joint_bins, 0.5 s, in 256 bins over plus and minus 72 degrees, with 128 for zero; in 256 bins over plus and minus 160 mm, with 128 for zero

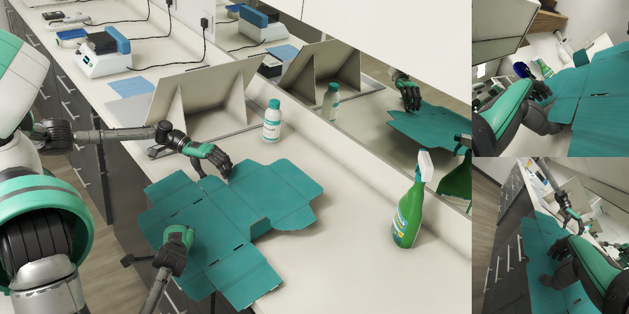R joints -3 36 -32 122 45 -39 -28, 364 -24 4, 27 27 -92, 45 81 37, 43, tips 15 18 124, 21 76 125, 4 76 125, -12 77 122, -28 79 109. L joints 38 34 -36 61 124 -52 -89, 594 156 42, 30 -55 -78, -38 68 -63, 63, tips 15 -8 124, 21 -85 125, 4 -85 125, -12 -86 122, -27 -88 109. Torso joints 360. Base. Camera -33 -843 956, 47 67 -58, 84 -54 5

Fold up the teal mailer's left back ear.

155 119 127 120 129 98 137 116 128 128 128 128 128 128 128 128 128 128 128 128 128 128 128 128 127 128 127 128 128 128 166 128 128 128 128 128 128 128 128 128 128 128 128 128 128 128 128 128 128 128
